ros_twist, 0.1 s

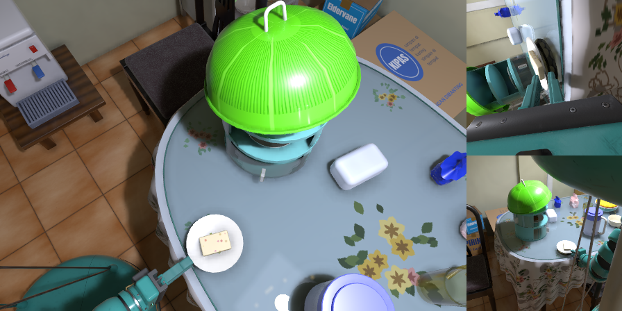R 468 -133 39, 94 5 -35, -35 -1 -94, 16. Camera 503 -250 833, 25 31 -92, 80 -60 1

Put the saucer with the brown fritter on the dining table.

twist: {linear: {x: 0.031, y: 0.007, z: 0.155}, angular: {x: -0.05, y: -0.05, z: 0.15}}
gripper: {position: 0.016}
